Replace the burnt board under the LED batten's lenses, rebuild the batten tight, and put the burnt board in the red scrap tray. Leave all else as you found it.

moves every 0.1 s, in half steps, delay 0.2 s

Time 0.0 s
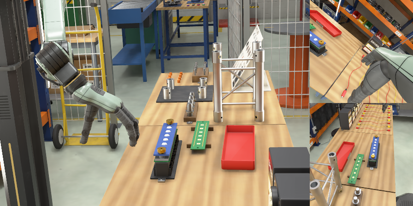C517 R460623580500600500600500492115t519487648i527625649m505626650r484626645e415582660

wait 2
Ri501500500m501500500r500488501
Ri502500500m502500500r500451492
Ri503500500m502500500r502430465
Rm502500500r503441438
Rr504473445
hold
Rr500500491
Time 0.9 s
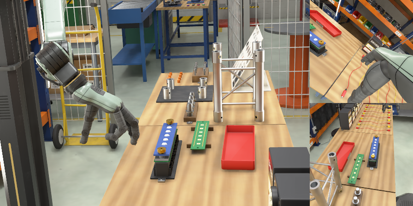C517 R460623580500600500600500492115t519487647i530625649m508626650r486550597e415582660

Ri500499500
R510504517t500504501i500494501m500496500
R525510541t500507501i500491501m500493500
R539516565500502500500t500510501i500489500m500490500
R548520578t500510500i500489500m500489500
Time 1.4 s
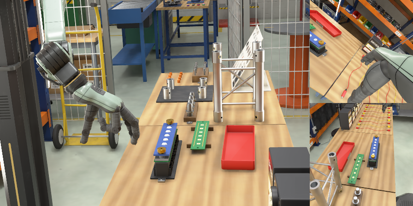C517 R462623582500600500600500492114t520489648i530621650m508623650r487549580e416585663

R552522583500502500500t500510500i500490500m500489500
R551522582t500510500i500490500m500489500
R549522583502502499500t500511500i500496500m500489500
R550522585t500505500i501496500m500495500
R552522583501502502500t500504500i501497500m500495500
